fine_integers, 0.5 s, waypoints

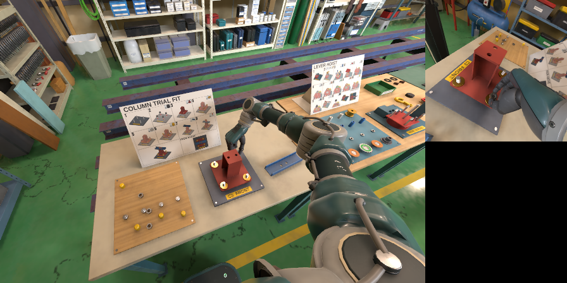R 517 -292 941, -29 -3 -96, -9 100 -1, 6, tips 16 31 124, 15 61 125, 7 43 67, -10 42 60, -22 40 55. Base. Head -20 49. Camera 127 -32 1556, 61 -22 -76, -34 -94 0
51699,-29177,94058,1297,-28415,296,643,1599,3097,12432,1539,6141,12526,677,4339,6726,-1002,4163,6026,-2150,3994,5487,0,0,0,-3492,8587

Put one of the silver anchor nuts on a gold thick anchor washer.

51719,-29146,92336,1299,-28413,286,0,1563,3587,12330,1586,5643,12399,673,4340,6738,-1015,4169,5964,-2114,3990,5497,-3,-4,1,-3487,8588
